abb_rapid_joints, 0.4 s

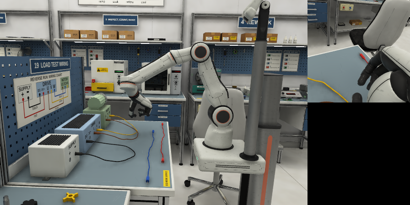R joints -2 16 104 -68 100 130, 538 -154 95, 22 -28 -93, -76 -65 1, 8, tips 24 46 155, 25 89 157, 9 62 105, -14 57 94, -30 55 84. Torso joints 444. Base. Camera 357 1267 467, 6 -98 -19, -100 -6 2
MoveAbsJ [-2.0,15.9,104.5,-68.2,100.4,130.2], vmax, fine, tool0;
g_MoveTo 8.2;
Set_thumb [24.2,45.6,154.8];
Set_index [24.8,88.5,157.0];
Set_middle [9.2,61.7,105.0];
Set_ring [-13.9,57.2,93.6];
Set_little [-30.0,55.3,84.5];
Set_torso [443.8];
Set_base [0.0,0.0,0.0];

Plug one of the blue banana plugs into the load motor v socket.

MoveAbsJ [-2.3,16.7,103.8,-65.7,112.0,137.4], vmax, fine, tool0;
g_MoveTo 8.3;
Set_thumb [23.9,44.9,154.7];
Set_index [24.7,88.5,157.0];
Set_middle [9.2,61.8,105.3];
Set_ring [-14.0,57.8,92.7];
Set_little [-29.7,55.3,84.6];
Set_base [-0.1,0.0,0.0];
